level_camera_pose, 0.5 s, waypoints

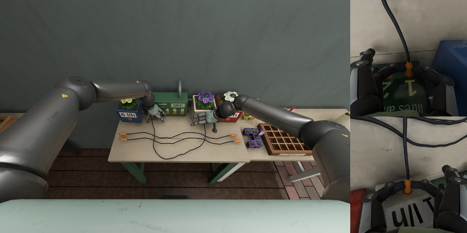R 182 733 492, -35 90 27, -94 -33 -12, 7, tips 0 -15 129, 23 78 145, 0 10 130, -23 78 145. L -152 733 544, -4 97 24, -99 -8 14, 7, tips 0 15 129, 23 -78 145, 0 -11 131, -23 -78 145. Base. Head 0 54. Camera 1610, 0 81 59, 100 0 0
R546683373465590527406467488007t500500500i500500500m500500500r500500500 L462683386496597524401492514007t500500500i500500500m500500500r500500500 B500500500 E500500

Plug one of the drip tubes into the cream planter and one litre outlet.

R545683375465589529406466488000t500523482i500499500m500466468r500499500 L462683387496597526401492513000t500477481m500534469r500501500 B501500500 E499500
